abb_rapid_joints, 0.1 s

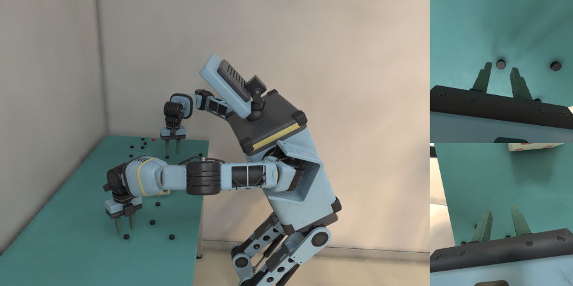R joints 128 59 -90 122 -83 94 -38, 431 -260 112, 2 -1 -100, 98 20 2, 36. L joints 134 29 -119 76 -71 74 -19, 607 214 40, -1 0 -100, -87 -50 1, 36. Torso joints 380. Base. Camera 477 1219 786, -15 -91 -39, -99 14 5
T_ROB_R: MoveAbsJ [128.3,58.5,-89.8,122.1,-82.7,94.2,-37.5], vmax, fine, tool0;
T_ROB_R: g_MoveTo 36.1;
T_ROB_L: MoveAbsJ [134.3,28.5,-118.9,76.0,-70.6,73.7,-18.9], vmax, fine, tool0;
T_ROB_L: g_MoveTo 36.2;
Set_torso [379.8];
Set_base [0.0,0.0,0.0];

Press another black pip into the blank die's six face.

T_ROB_R: MoveAbsJ [126.6,67.9,-89.8,128.2,-84.2,93.9,-40.9], vmax, fine, tool0;
